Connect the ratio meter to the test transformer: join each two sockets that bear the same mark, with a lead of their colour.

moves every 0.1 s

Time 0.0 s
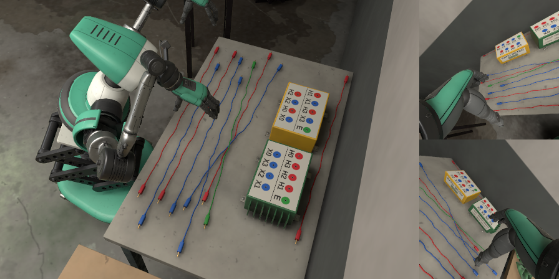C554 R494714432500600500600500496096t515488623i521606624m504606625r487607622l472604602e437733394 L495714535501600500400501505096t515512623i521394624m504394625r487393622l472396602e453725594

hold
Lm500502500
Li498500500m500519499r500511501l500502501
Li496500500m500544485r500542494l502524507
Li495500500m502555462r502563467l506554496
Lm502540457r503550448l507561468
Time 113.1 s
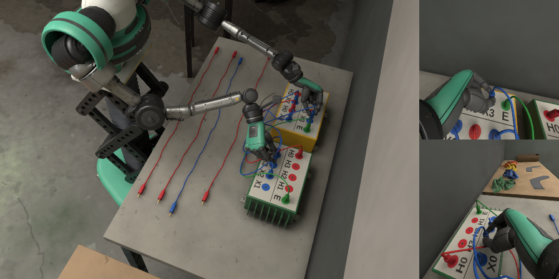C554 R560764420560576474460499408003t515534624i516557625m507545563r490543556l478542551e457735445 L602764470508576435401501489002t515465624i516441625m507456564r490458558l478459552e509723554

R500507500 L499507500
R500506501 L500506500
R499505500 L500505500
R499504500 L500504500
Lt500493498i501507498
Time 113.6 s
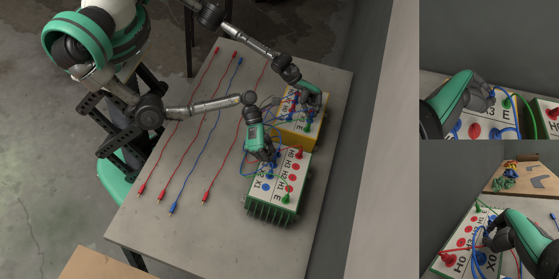C554 R560766420560575473460499408003t516534624i516557625m507545563r490543556l478542551e457735446 L601766470508576435401501489002t516465624i516441625m507456565r490458558l478459553e508723553

R501503500 Lt500491498i501509498l500499499
Lt501490497i502510497m500499499r500499499
Lt501489497i502512496
Rt501518494i503482493 Lt502484494i503517493
R501504500t503530487i506471485m500500501r499500501l501499501 L500503500t503472488i505527487
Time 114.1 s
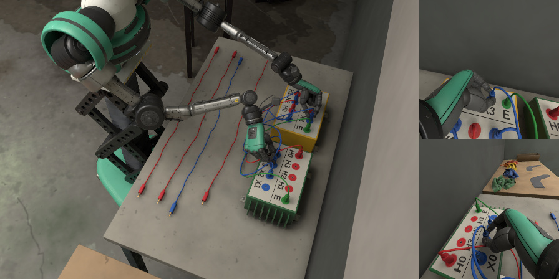C554 R560766420560575473460499408002t516534624i516557625m507545563r490543556l478542551e457735446 L601766470508576435401501489001t516465624i516442625m507455564r490457557l478458552e508723553

R501506499t504538480i508463477 L500505500t504463481i507535480
R501509500l501500500 L500508500t504466483i507532482m500500499
R501510500t505538480i508463477m500500499r500500499 L500509500t505463480i508535479l501500499
R501512500l500500499 L500512500t505462479i508537477r499500499
R501514500i508462477e502498497 L500515499l500500499
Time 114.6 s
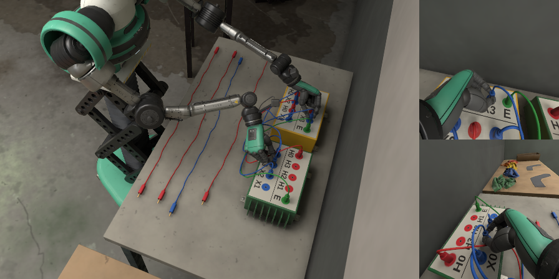C554 R560768421561575473460499408000t517535623i516557625m507545563r490543556l478542551e457735446 L601768470508575435401501489000t516463624i516442625m507455563r490457556l478458551e508724552

R502515500e503497495 L500516499
R502515499e503498496 L500515499
hold
L500515499
hold
hold
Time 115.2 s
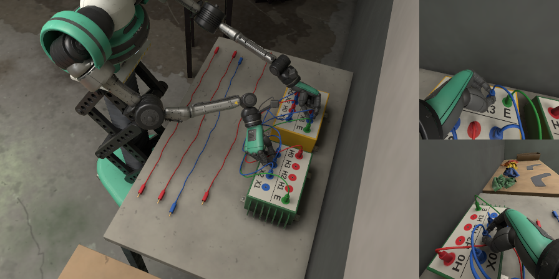C554 R560769421561574473460499408000t517536623i516557625m507545563r490543556l478541551e458734444 L601769470509575434401502489000t517463623i516441625m507455563r489457556l478458551e508724552

R502508499 L501510499
R501503499 L501504499
R501499499 L501501499
R501497499 L501498500
R501497499t504538479i508461476
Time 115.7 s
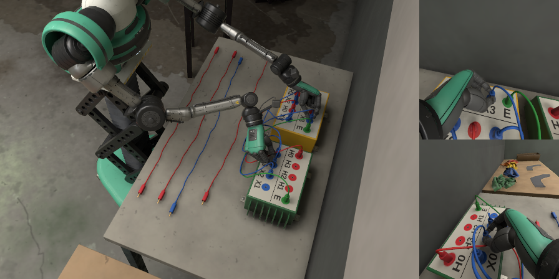C554 R560768420560576473460499408001t515535623i516557625m507545563r490543556l478541551e458734444 L601768470508576435401501489000t516463624i516442625m507455563r489457556l478458551e508724553

R500497499
Lt504466482i507534481
Lt504467483i507534482
R500498500t505537481 Lt503474489i505526488
R500500500t504528488i506470485m499500502r500499502l500499501 Lt501491497i502509497
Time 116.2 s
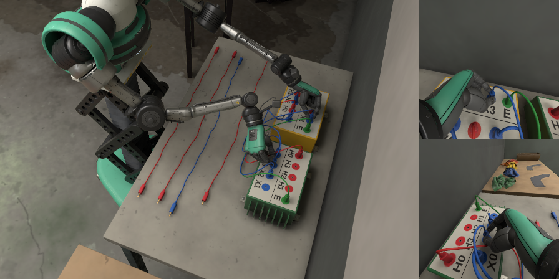C554 R561768420560576474460499408000t515536623i516557625m507545563r490543556l478541551e458734444 L601768470508576435401501489000t516463624i516441625m507455563r489457556l478458551e508724553

R500501500t502510497i502490496m499499504r500498507l501498506 L500500500t500501500i500499500
Rt500496501i499505500m500497508r500498506l501498505 Li500499500
R499499500t500494501i499508500m500499509 L500498500t500501500i499499500
R495493501t500494501i498508500r500500502l500500502 L500494503t500501500i500498500e502498507
R490485503500500501500i499506500r500500502 L499488508t500505499i500496499m500500502r500501501l500501501e503499514
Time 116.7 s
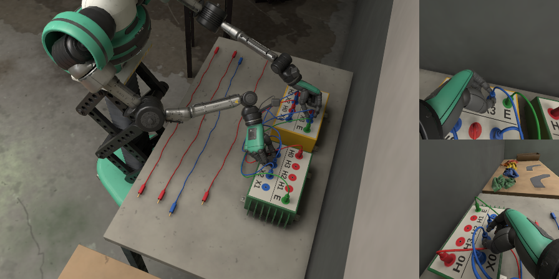C554 R560767420560575474460499408009t515530625i515564625m506543573r490540562l478539556e457735443 L602767470508576435401501489004t515466624i515439626m507455563r489457556l478458551e508724554

R484476503499498504500t500499500i499504500m500500502r500500502l500500502 L497481515501500500500t500505500m500500504r500501502e502500522
R480470503497495508500m500500501r500500502 L495477521503501500500i500498500m500501504r500502506l501502505
R479472501495492511500i500499500r500500502l501500502 L494474528507502499500m499501507r500501504l501501504
R481479498494490513500r500500502 L494475532512503499500
R482485495494489515500i500498500 L493479534514504499500m500499504r501502503l501501503
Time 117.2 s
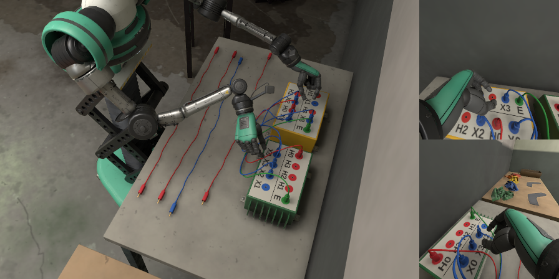C554 R549753421549583475474487404011t515529625i515565625m506544574r490540566l479539559e452737437 L599755484508583445400504492011t515471624i516435625m506456571r490459561l478460555e509722568

R481487494494489515500 L493482535515504498500t500499500i499501500m500500502r501502503
R480490493494489515500i500499500e489498478 L492487537516504498500m500500502r500501503
R479493492494489515500 L491489538516504498500l500500502
R478496491494489515500 L491493539516504499500m500500502r500499501
R478499490494489515500 L491496539515504499500r500499501
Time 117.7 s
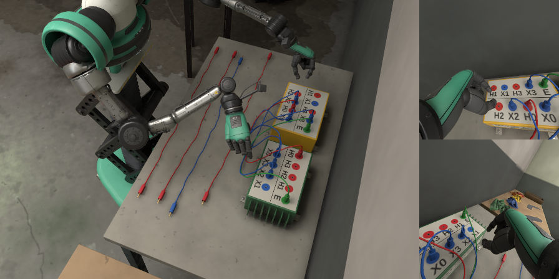C554 R539750417533591474496473404010t515529625i515565625m506544574r490540566l479539559e446736426 L595750503508594467400509499009t515470624i515436625m506456573r490461565l478462559e509717582

R479502490494489515500 L491498539515504499500r500499501e496488527
R480505490495489515500 L491500539515504498500e495487526
R480508491495489514500 L491502538516504498500r500500501
R480509491494489514500 L491505538516504499500
R481511491494489515500 L491507538515504499500
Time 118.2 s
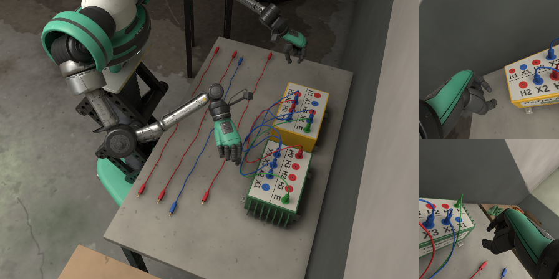C554 R527753412514594468524466409010t515529625i515565625m506544574r490540566l479539559e437735417 L590750524510599494401511509009t515470624i515436625m506456574r490460566l478461559e506712595

R482512492494489515500 L491507538515504498500
R482514492494489515500 L491509538515504498500
R483516493494489514500 L491511537515504499500
R484517493494489514500 L491514537516504499500
R485518494494489515500 L491515536516504498500
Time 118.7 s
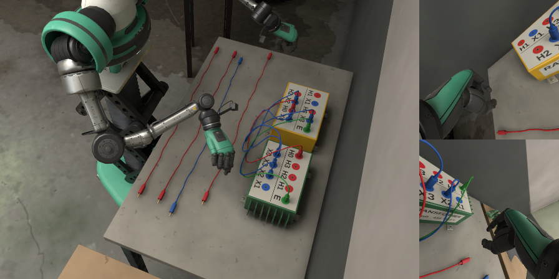C554 R516762407494590458553467422010t515529625i515565625m506544574r490540566l479539559e429734411 L586757548515596523403510520009t515470624i515436625m506456574r490460566l478461559e500708606

R486519495495489515500 L491516535515504498500
R486520495495489515500e491494490 L491518535515504498500
R487521495494489514500 L491521534515504498500
R489522496494489514500 L492523533515504498500
R490523497494489514500 L492525531515504498500
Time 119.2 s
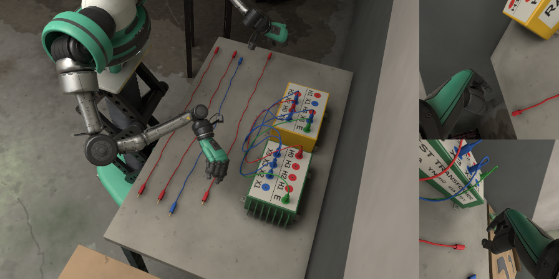C554 R509773405481582446575477438010t515529625i515565625m506544574r490540566l479539559e424731406 L582767566521585547405508529009t515470624i515436625m506456574r490460566l478461559e494706614

R491523497494489515500 L492528530516503498500
R492524498494489515500 L493532526516503498500
R494525499495490514500 L494534522515504498500e499508497
R495525500495490513500 L495535516514504498500
R497524500495490512500 L497532511512503498500
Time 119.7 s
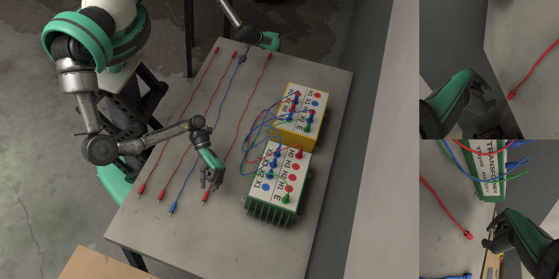C554 R505785403473569433590493456010t515529625i515565625m506544574r490540566l479539559e423732407 L579784579528569567407502536009t515470624i515436625m506456574r490460566l478461559e493709613

R497521500496492510500 L497526506508502499500
R498517500498495507500 L499517503504501500500
R499510500499497503500 L499509501502501500500
hold
R500500500500500500500 L500500500
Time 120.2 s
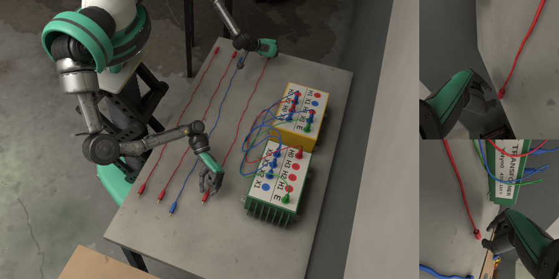C554 R505791403472564429593499463010t515529625i515565625m506544574r490540566l479539559e424733408 L579790580529564571408500538009t515470624i515436625m506456574r490460566l478461559e493714610

hold
R500500500
R500504501 L500504499
R499509501500501500500 L500509499
R499512501 L500513500
R500512501500501500500 L500513500
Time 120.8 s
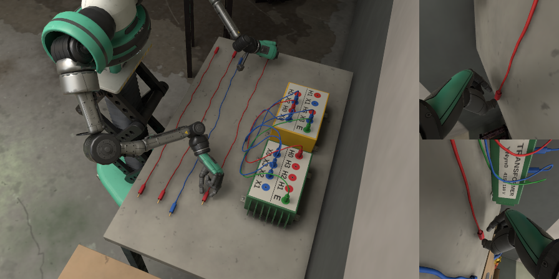C554 R505794404471564429592500462010t515529625i515565625m506544574r490540566l479539559e424734409 L579793580529564571408500538009t515470624i515436625m506456574r490460566l478461559e493716609

R500509500 L499511500
R500506500 L500507500
R500503500e502498499 L500504500
hold
hold
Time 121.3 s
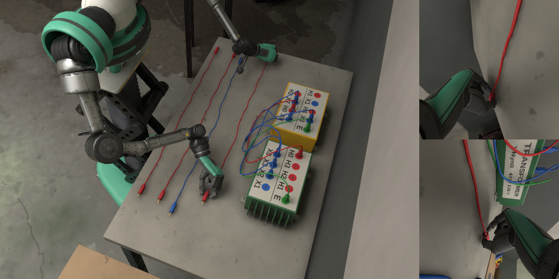C554 R505797404471564429592500461010t515529625i515565625m506544574r490540566l479539559e425735410 L579797580529564571408500538009t515470624i515436625m506456574r490460566l478461559e493718608

hold
R499500500
hold
R499500500 Lt500501501
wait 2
R500500500
hold
Rt500504500i500497500 Lt500496500i500503500
Rt501506500i501495500 L500499500t501493500i501505500
Ri501495500 Li501506500
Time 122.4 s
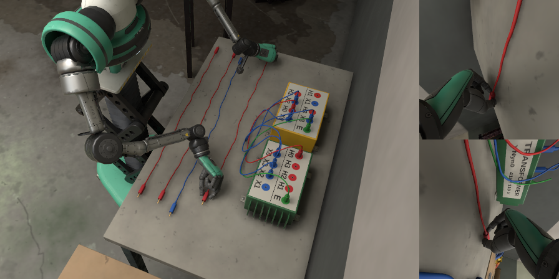C554 R504798404470564429592500461007t515532625i515563626m506544574r490540566l479539559e425735410 L579797580529565571408500538006t515468625i515438626m506456574r490460566l478461559e493718608

Rt501506500i501494500 Lt500493499i501506500
Rt500505500i500494500 Lt500497499i500503499
Rt500503499i500496499 Lt501492497i501507497m500500499r500500499l500499499
Rt501508497i502492497m500500498r500500499l500500499 Lt501488496i502511496m500500497r500500497l501500497
Rt501513495i502487495m500500497r500500497l500500497 Lt501492498i501506498l501499497
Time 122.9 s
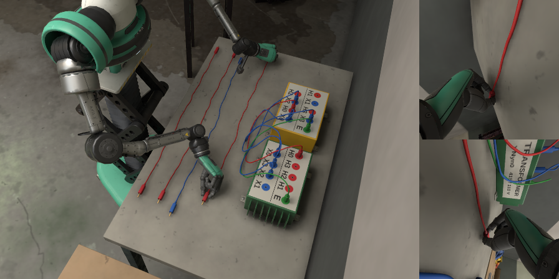C554 R504797404470564429592500461002t515535625i516560626m506544574r490540566l479539559e425735410 L579797580529565570408500538001t515465624i516441625m506456573r490460565l479461558e493718608

R500499500t501510496i502489496m500500497l501500497 L500498499t501493498m500500497r500500497
R501492503502500499500t501511497i502488496m500500497r500500497 L499491496498499500500m500500497r500500497l500500498
R504482506505501497500t501506498i501493497m500500497r500500497l501501498 L499481492495498500500i501507498m500500497r500500497l500500498
R508470508508503494500i501494498m500500497l500500498 L500469484490497501500
R513463509511504491500m500500497r500500497l500500498 L501460477485496501500m500500497r500499498l500499498
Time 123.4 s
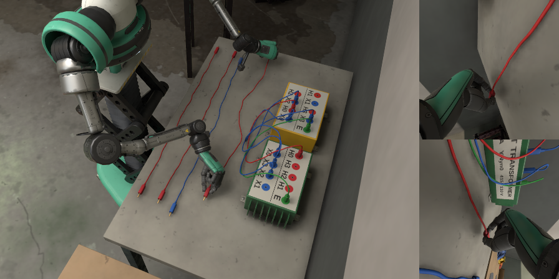C554 R506791406472570434591498459002t515535624i516559625m506544569r490540561l479540555e424733408 L578790576527570566407503536001t515465624i516440625m507456569r490460560l479461554e493714610

R518459508514504490500m500500497l500500498 L504455470482495501500m500500497
R522459507515504489500m500500497r500501498 L507456466481494502500m500500497l500499499e508487501
R526460506515504489500e509491495 L510459463481494502500r500499499l500499499
R529462505515504489500l500501499 L513462461481494502500
R532463504515505488500 L514464458481494501500r499499499
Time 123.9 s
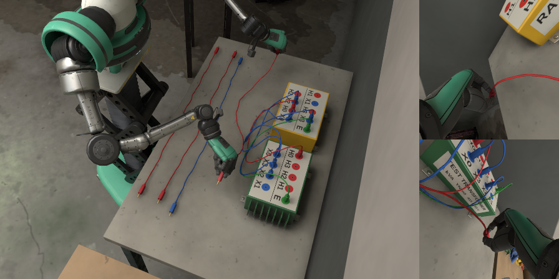C554 R519770411484589457587492452002t515535624i516560625m507544566r490541559l479540553e427729406 L582768557520589541404510524001t515465624i516440625m507456565r490459559l478459553e497709610

R533466503515505488500 L514468458481494501500
R534468503515504488500 L515470457481495501500
R535470502515504488500 L516471456481495502500
R537471501515504488500 L516473455481495502500
R538473502515504488500 L517475454481494501500
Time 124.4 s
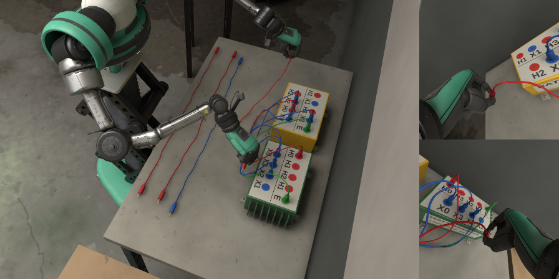C554 R538754413502599484581489442002t515535624i516560625m507544566r490541559l478541553e437728409 L589753533514599510401513510001t515465624i516440625m507456565r490458558l478459552e504712598

R539476502515504488500i501493498r500501499 L517478454481494501500
R540478502515505488500t501508498i501491498m500501499e523493510 L517480453480494501500i501508498
R541480502515505488500t501510497i501490497m500501498r500501498l500501499 L516483452480494501500t500491497i501509497m500500499r500499499
R542483503515504488500t502511496i502489496 L516485452481494501500t500493498i501508498e511502467
R543489504515504488500t502513496i502488496r499501498l500501499 L517489451481495500500t501491497i501509497m500499499l500500499e510501465
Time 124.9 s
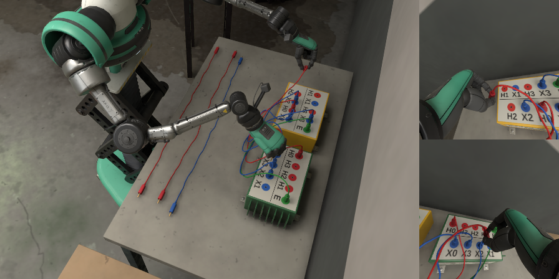C554 R560743415523597511574490433002t515535624i516559625m507545564r490542557l478542552e449724415 L598743507512596476401511495001t515465624i516441625m507456565r490458558l478459552e511714580

R543496504515504488500t502515495i502487495m500500499 L517495451481495500500t502490497i502510497m500499499r500499499
R540509503515505488500 L516506452481494501500t502488496i502512496m500499499
R533524503515505488500 L514518456481494501500t502487496i502513496m500500499r500500499
R520537501514505488500 L509534470481494501500t502485495i502514495r500500499
R508542500512504489500 L504544485483495500500m500500499l500499499
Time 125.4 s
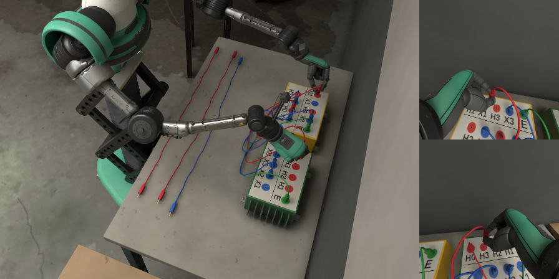C554 R580749417543584534566496425002t515536624i516559625m507545563r489543556l478542551e457724424 L606748482513583446402504483001t515464624i516441626m507455563r490457556l478459551e512718562

R501536500509503492500 L501540496487496500500
R499526500506502495500 L499529500492497500500
R499514500t501510497i501491497 L499515502t502488496i502512496
R499506500500501499500t501506498i501494498 Lt501492498i501507498
Rm500500501r500500501 L500501501t501494498i501506498m500500501l501501501
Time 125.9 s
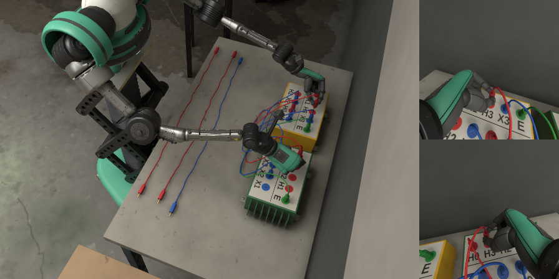C554 R580761418551576540564498423002t515535624i516559625m507545563r489543556l478542551e455729427 L606761481515575436402501478002t515465624i516441625m507455563r490457556l478458551e508724560

Rl501499501 Lm500501501r500500501
Rm500499502 Lm500501502
Lt501493498r500501501l501500501
R500499500
R501499500
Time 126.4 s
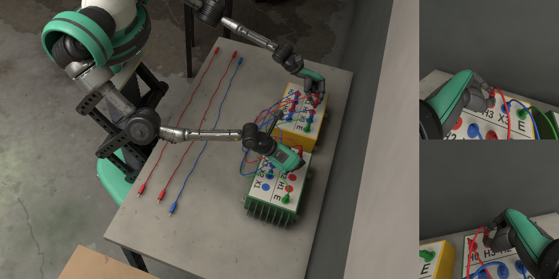C554 R580761418551576539563497423002t515535624i516559625m507544565r490543557l478541552e455729427 L606761481515576436402501478002t515465624i516441625m507456565r490458557l479459552e508724560

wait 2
L500499500
hold
R499501500501500500500 L499501499
R498504500 L498504499
R498507500502500500500 L498507499
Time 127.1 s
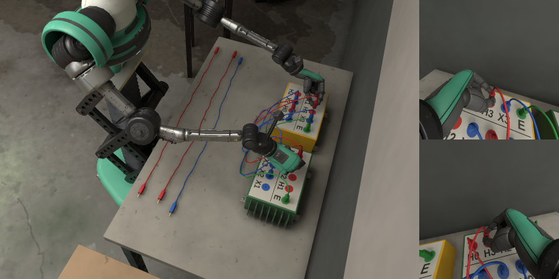C554 R580762418551576540564498423002t515535624i516559625m507544565r490543557l478541552e455729427 L606762481515576436402501478002t515465624i516441625m507456565r490458557l479459552e508724560

R499508501 L499508499
R500508501 L499507499
R500507500 L500507500
R500506500 L500506500
R500504500 L500505500
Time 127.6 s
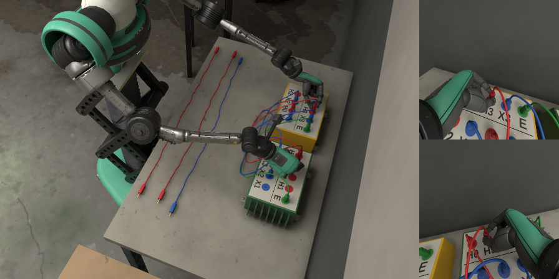C554 R580765418552575541564499423002t515535624i516559625m507544565r490543557l478541552e455730428 L606765480515575436402502478002t515465624i516441625m507456565r490458557l479459552e507725559

R500504500 Lt501492498i501507498
R500503500500500501500t501507498r500500501 L500504501500500500500t501491497i501508497
Rt501509498i501492498m500501499r501500500 Lt501489497i501510497m500499499r500499499
Rt501510497i501490497r500500499l500500499 Lt501488496i502511496l500500499
Rt501511497i502489497m500501498 Lt501487496i502512496m500500498
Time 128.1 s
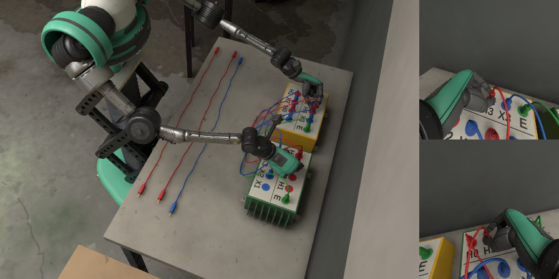C554 R580766418551575541564499423002t516535624i516559625m507545564r490543557l478541552e455729428 L606766480516575436402502478002t516465624i516441625m507455564r490457557l479459552e507726559

R500503499t502521492i504479491m499500500 Lt502477491i504523490m500501500
R500505499t504533484i507468483m500500501l500500501 L500505501t504464482i507534481l500500501
R500507500t505539479i507463478 L500508501t505461479i507537477
R500508500m500500499l500501500 L500511501m500499499l500499500
R500511500 L500512500r500500499
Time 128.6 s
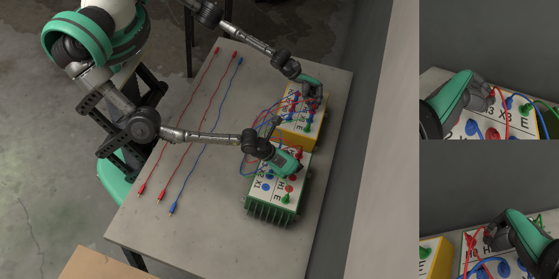C554 R580767418551575541564499423000t515537624i516558625m507545564r490542557l478541552e455729428 L605767480516575436402502478000t516463624i516442625m507456564r490457557l478458552e507726559

R500514500i508463478r500501499 L500514500l500500499
R500516500 L500516500e501500498
R500515500 L500518500
R500516500 L500517500
hold
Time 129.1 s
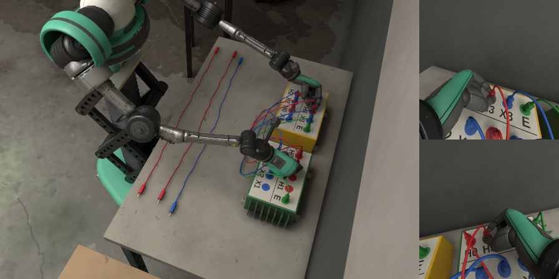C554 R580769418553574541564497423000t516537624i516559625m506545563r490543556l478542551e455730429 L605769480517574435402503478000t517463624i516442625m507455563r490457556l478458551e507726558

hold
R500510500 L500509499
R500505500 L500504500
R501501500 L501501500
R500498500 L501498500
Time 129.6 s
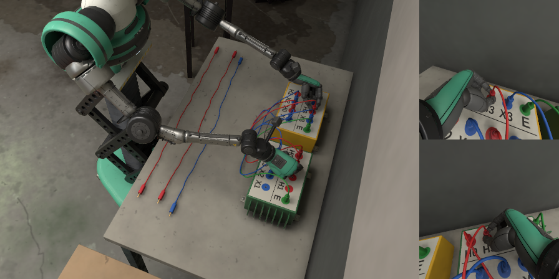C554 R580768418551575541564499423000t515537624i516559625m506545563r490543556l478542551e455730428 L606769480516575436402502478000t516463624i516442625m507455563r490457556l478458551e507726559

hold
Lt504464481i507534481
Rt505535481i507465480l501500499 Lt503470486i505528486m500500499
Rt504529486i506471485m500500499 Lt503476490i504522490r500499499l500499499
Rt505533483i507468482 Lt502481493i503517493
Rt504526488i505474487r500500499 Ll501500500
Rt502514495i503486495 Lt501490497i501509497
Rt500501500i501500500m500500501r500500501 Lt500499500i500501500r500501501l500500501
Rt500499500i500501500r500500501 Lt500501500i500499500
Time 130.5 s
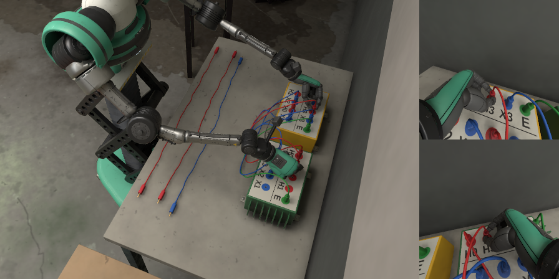C554 R580768418551576541564499423002t515536624i517560625m506545562r490543556l478542550e455730428 L606768480515575436402502478002t516465625i516441625m507455562r490457555l478458551e507725559

Rt500499500i499501500 Li500499500
R498495498t500498499i499501499 L499496502t500501499i500498499
R494488495t500498499i499502499e493500490 L497488507t500502499i500498499
R486479492499499501500t500494500i499504500m500500502r500499502l500498502 L493479515502501500500t501504500i500496500
R476472490496498503500t500495501i500503501m500500504r500498506l501498505 L488471524505502500500t500505500i499498500m500501503r500500502l500501501
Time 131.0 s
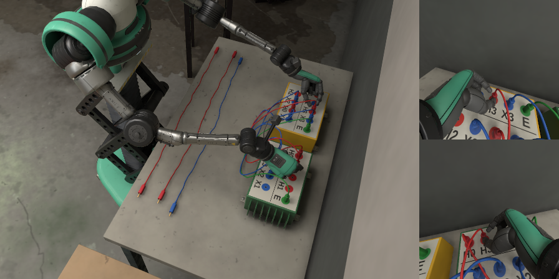C554 R577764416550576541564499423007t515532623i515563625m506545564r490543557l478541551e452730425 L605764484515576437402502479007t516468624i516437625m507455562r490457556l477458551e507726564

R468469488492497506500t500497501m500499504r500499504l500499504 L483470531510503500500t499503500m500502507r500503503l501503503
R463471488488496509500i500499500m500499507r500497504l500499505 L479472534515504500500t499501500i499500500m499501508r500502506l501501503
R460477489486495511500r500498504l500499504 L476478535518505499500m499500507r500501504l501501505
R458484490485495511500m500501504l501499504 L474484537519506499500i500500501m500500505r500500503e498486538
R456489491485495511500m500500502 L472489538519506500500m500500502r500500502l500500503
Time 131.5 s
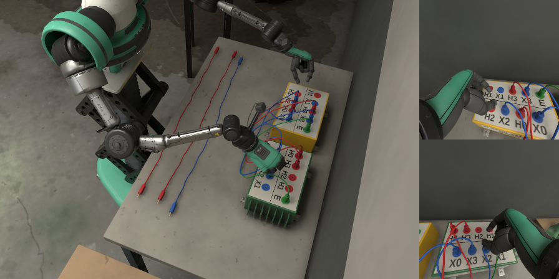C554 R557751409536590526569493428010t515529624i515564626m507544572r490539564l478539558e439731413 L594751502514590458401509487010t515471624i515436625m506457572r490459562l478460556e506722584

R454493492484494512500m500500502r500501501 L471492538519506500500m500500502r500500502l500500502
R453496492484494512500r500501501 L470497538520506500500m500500502r500500502
R453500491485495512500m500500502e471490480 L470500538520506500500r500500502
R454503491485495512500r500500501e471489481 L470504538519505500500r500500502l501500501
R454506492485495512500e471489483 L471506538519505500500
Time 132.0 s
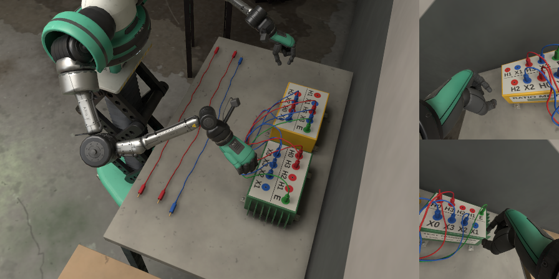C554 R532750404516599501577488437010t515529624i515564626m507544574r490540566l479539559e424727403 L578750523513599489401513500009t515471624i515436626m507457574r490460565l478460559e501714601

R454510493485495512500e470489485 L471510538519506500500l500501501
R455512492485495512500 L471511538519506500500
R455514492485495512500 L470514537520505500500
R456517493485495512500 L471516536520505500500
R457519493485495512500 L472519535519505499500
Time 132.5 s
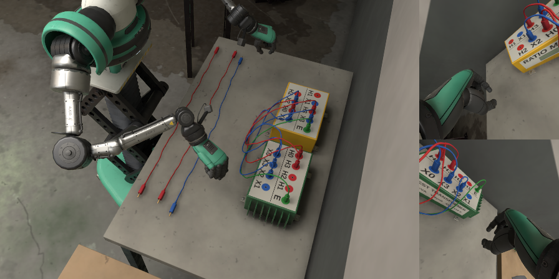C554 R508757399496597474584489447010t515529624i515564625m507544575r490540566l479539559e408720396 L563756544515596522402512514009t515471624i515436626m507457574r490460566l478461560e493707614

R458522493485495512500 L473522535519505499500l501500500
R460525493485496511500 L474525534519505500500
R462528493484496511500 L475527533519505500500
R464532494484495511500 L476531530519505499500
R467536494485495511500 L478535527519506499500
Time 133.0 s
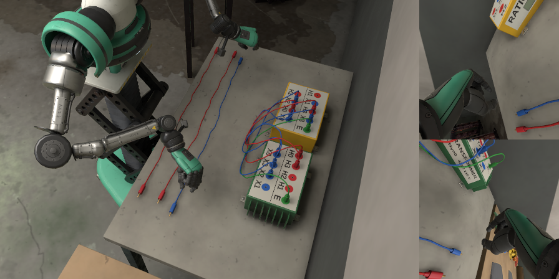C554 R486770395482583447590493457010t515529624i515564625m507544575r490540566l479539559e397715394 L550769563521583552404508526009t515471624i515436626m507457574r490460566l479461560e487703620

R473539495486495511500 L482539523518505500500
R479540497486496511500 L486542518517505500500
R486537499488497509500 L490538511514504499500e501522489
R493530499492498506500 L494530506510503499500
R497519500496498503500 L498518502505502500500
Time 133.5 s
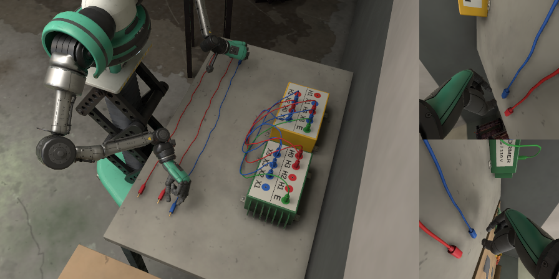C554 R476787392473566430593500464010t515529624i515564625m507544575r490540566l479539559e396723399 L544787572526567570406501534009t515471624i515436626m507457574r490460566l479461560e486712617

R499508500 L499508500502500500500
hold
L500500500500500500500
hold
hold
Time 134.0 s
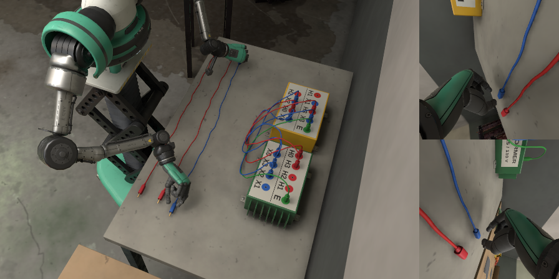C554 R476791392473564428594500465010t515529624i515564625m507544575r490540566l479539559e396724399 L544790572527564572406500535009t515471624i515436626m507457574r490460566l479461560e486714616

R501504501 L500505499
R501509501 L500510499
R500513502 L500513499
R500513502e504505503 L500513500
R500511501 L500511500
